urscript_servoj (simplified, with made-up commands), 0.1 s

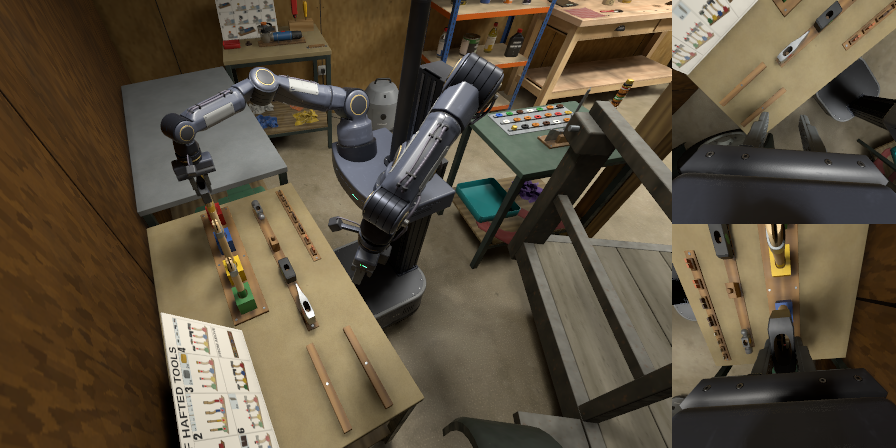R joints -2 69 41 38 -56 91 -63, 656 -92 1041, 0 -1 -100, 100 1 0, 27. L joints 46 7 15 101 -10 59 -74, 375 428 1083, 12 -12 -98, -71 -71 0, 43. Torso joints 591. Base. Camera 622 800 1746, -30 -60 -74, -89 45 -1
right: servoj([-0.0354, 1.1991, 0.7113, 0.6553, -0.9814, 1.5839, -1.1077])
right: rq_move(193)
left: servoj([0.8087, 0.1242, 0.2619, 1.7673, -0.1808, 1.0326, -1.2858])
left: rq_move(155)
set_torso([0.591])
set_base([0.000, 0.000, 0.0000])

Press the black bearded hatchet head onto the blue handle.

right: servoj([-0.0174, 1.2149, 0.7706, 0.6619, -1.0409, 1.5938, -1.0942])
right: rq_move(253)
left: servoj([0.8091, 0.1242, 0.2617, 1.7681, -0.1806, 1.0316, -1.2864])
set_base([0.000, 0.000, -0.0003])
